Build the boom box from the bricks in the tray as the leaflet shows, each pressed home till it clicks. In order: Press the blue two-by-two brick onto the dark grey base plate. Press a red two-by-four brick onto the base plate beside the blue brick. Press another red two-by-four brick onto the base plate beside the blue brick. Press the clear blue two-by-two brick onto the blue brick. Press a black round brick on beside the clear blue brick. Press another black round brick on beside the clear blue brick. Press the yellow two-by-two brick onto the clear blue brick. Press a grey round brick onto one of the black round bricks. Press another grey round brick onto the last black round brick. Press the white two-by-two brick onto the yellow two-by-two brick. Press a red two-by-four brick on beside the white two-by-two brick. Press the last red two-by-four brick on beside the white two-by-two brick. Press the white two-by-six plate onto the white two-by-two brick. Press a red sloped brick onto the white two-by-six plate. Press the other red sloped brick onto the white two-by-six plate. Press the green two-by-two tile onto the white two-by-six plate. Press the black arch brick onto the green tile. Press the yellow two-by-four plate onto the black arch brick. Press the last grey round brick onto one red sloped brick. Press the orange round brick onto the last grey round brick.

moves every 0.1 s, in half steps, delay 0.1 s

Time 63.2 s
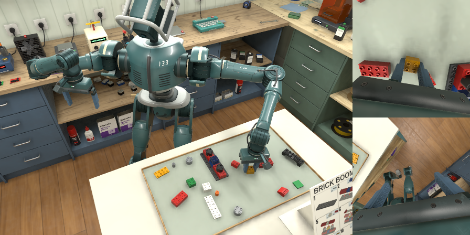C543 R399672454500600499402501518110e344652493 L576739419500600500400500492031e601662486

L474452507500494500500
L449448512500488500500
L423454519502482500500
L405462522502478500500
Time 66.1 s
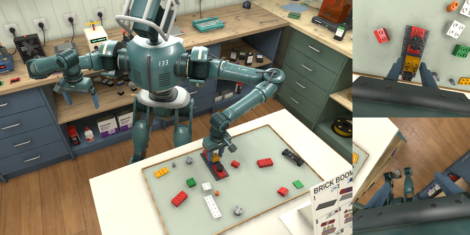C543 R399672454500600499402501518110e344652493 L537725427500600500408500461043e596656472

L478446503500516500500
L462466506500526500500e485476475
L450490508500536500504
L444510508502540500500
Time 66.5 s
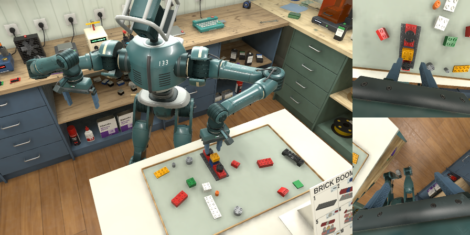C543 R399672454500600499402501518110e344652493 L531716428500600499403500475043e593652468

L444522508502540500500
L446528508500540500500
L448530508500540500500
L450532508500540500500
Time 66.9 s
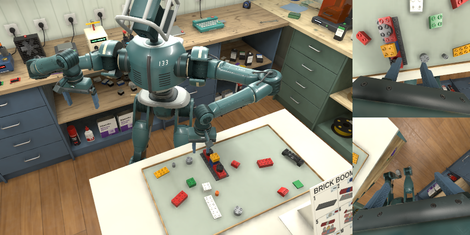C543 R399672454500600499402500518110e344652493 L519721430501600500400501506047e585651457

L454534506500538502500
L466532505500532502500
L480528503500524500500
L492518502500514500500
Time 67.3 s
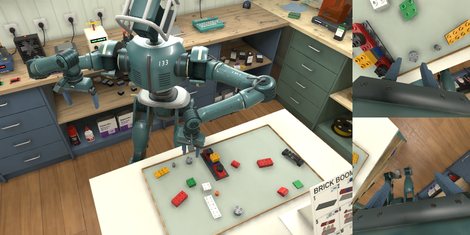C543 R399672454500600499402500518110e344652493 L510728431500600500405500533047e578652449

L498506502
hold
hold
L500514500e498500498
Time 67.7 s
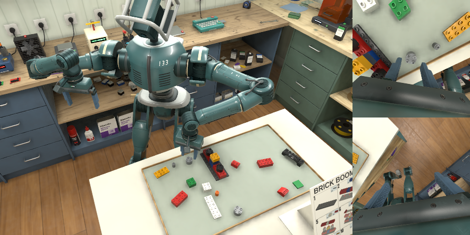C543 R399672454500600499402501518110e344652493 L509730432501600500407500536047e578653449

L500530498e494506494
L500534498e496514494
L502532500e498514496
L502526500e496510496
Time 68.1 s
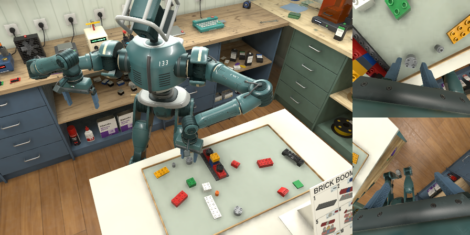C543 R399672454500600499402501518110e344652493 L509737431500600500407500536047e577655448

L500518500500500502475e498504498
L500510500
L500504500
hold
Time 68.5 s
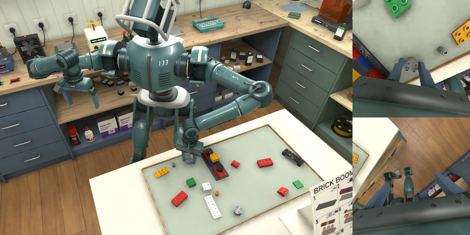C543 R399672454500600499402501518110e344652493 L509739431500600500407499536031e577655448

hold
hold
L500496500
L500480500
L502464500500498498500
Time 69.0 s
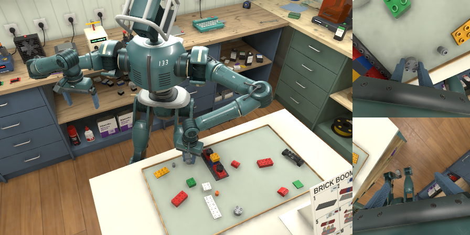C543 R399673454500600499402501518110e344652493 L509738431500600500407499536030e577655448

L514452505500492498500
L528448509500482500500
L540458512500468500500
L547472514500456500500
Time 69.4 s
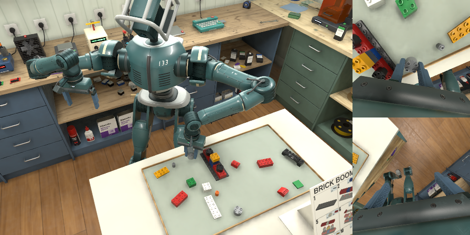C543 R399672454500600499402501518110e344652493 L514728433500600500404500526030e584652455

L551484514500450500500
L553490516500450498500
L553494516500450498500
L551498516500452500500
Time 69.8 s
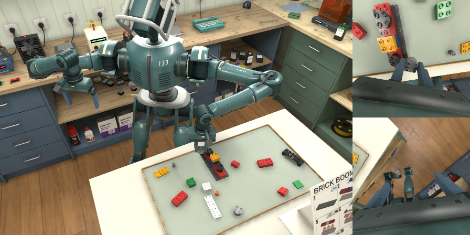C543 R399672454501600499402501518110e344652493 L525724436500600500401500489030e593655468

L540508512502460500500
L524516507502468500500
L510512502500482500500
hold
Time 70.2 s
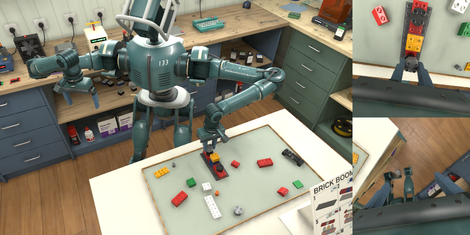C543 R399672454501600499402501518110e344652493 L533726438500600500408500461030e597657475

hold
L500500500
L500502500
L500514500
L500526500
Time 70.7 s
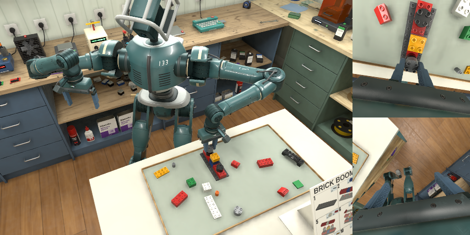C543 R399672454500600499402501518110e344652493 L533727438500600500408500461030e597658474

L502522500
hold
hold
hold
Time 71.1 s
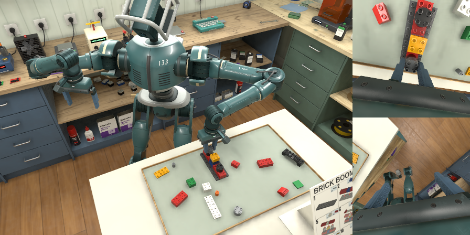C543 R399673455501600499402501518110e344652493 L533728438500600500408500461030e597658474

L502508500
L502502500502502500514
L502500500500502500512
L500500500500500500500
hold
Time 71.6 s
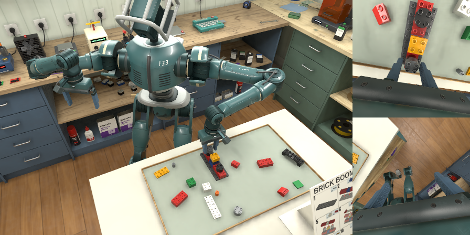C543 R399672454500600499402501518110e344652493 L533728438500600500408500461042e597658474

L500496500
L500480500
L500462494
L509454470500496500500
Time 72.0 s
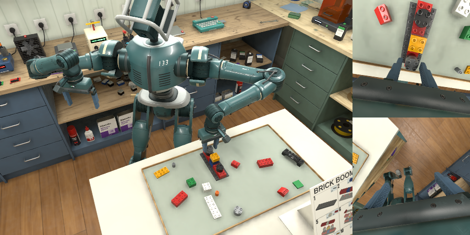C543 R399672454500600499402501518110e344652493 L533724438500600500408500461042e597657475

L520456441500490498500e494482488
L530478413500482498500e487478473
L534500393500474500504e478484459
L537514385500472500500e472490451
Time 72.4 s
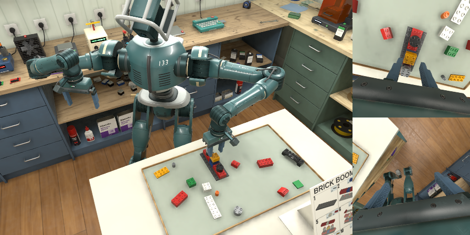C543 R399673454500600499402501518110e344652493 L539718420500600500414500449044e594654469

L537518383500472500500e466488447
L537520385498472500500
L537518383498472500500
L537518389498472500500
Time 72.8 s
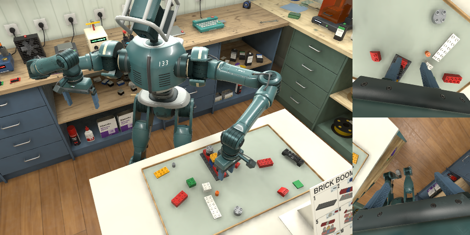C543 R399672454500600499402501518110e344652493 L547722395500600501427500432046e585652457

L534520395498474500500
L530520411498478498500
L523522427498482498500
L516524451498486500500
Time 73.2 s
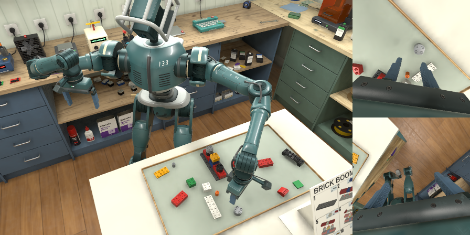C543 R399672454500600499402501518110e344652493 L554726375500600501440500420046e573655445

L509524472498490500500
L504516488
L500506496
hold
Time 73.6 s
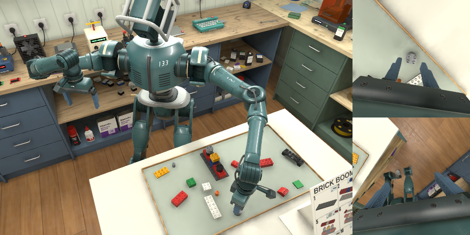C543 R399672454500600499402501518110e344652493 L555729371500600500443500418046e570657442

hold
L500518500
L500532500
L500536500
L500532500
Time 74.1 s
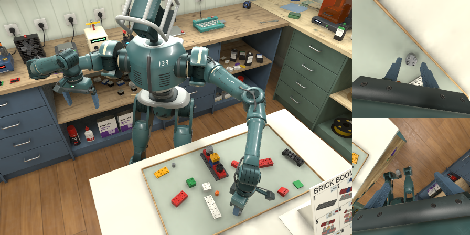C543 R399672454500600499402501518110e344652493 L555734371500600500443500418046e569660442

L500526502
L500520500500498500475
L500510500
hold
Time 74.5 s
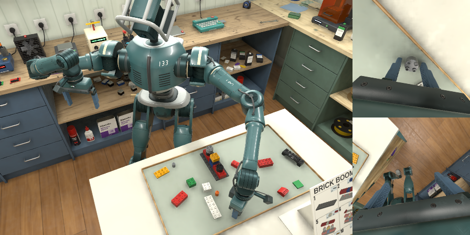C543 R399672454500600499402501518110e344652493 L555739371500600500444500417038e569662441

hold
hold
hold
L500496502
L498482508500502500500
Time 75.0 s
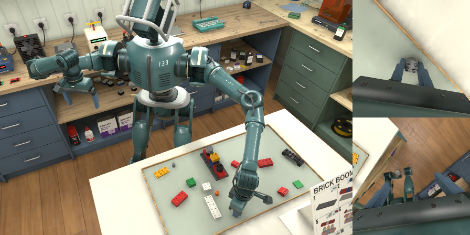C543 R399672454500600499402501518110e344652493 L555739371500600500444500417030e569662441

L495466518500504500500
L488456546502514500500e537464528
L481456573502526500500
L474458591500534500500
